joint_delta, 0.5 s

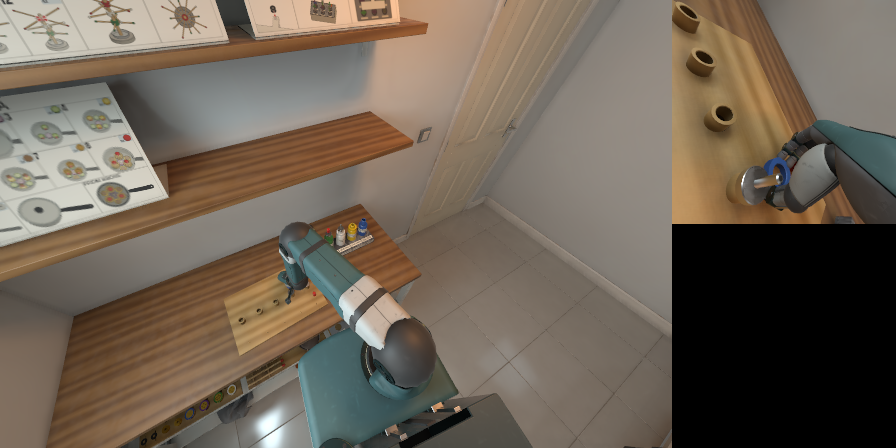R joints -22 86 88 -32 -17, 553 201 27, 11 -15 -98, 81 58 0, 38, tips 15 21 124, 21 73 125, 4 74 125. Torso joints 931. Base. Camera 13 148 1059, 61 -21 -76, -33 -94 0

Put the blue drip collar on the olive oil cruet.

R519426577497501485t500512498i500492498m500495499 B500500500
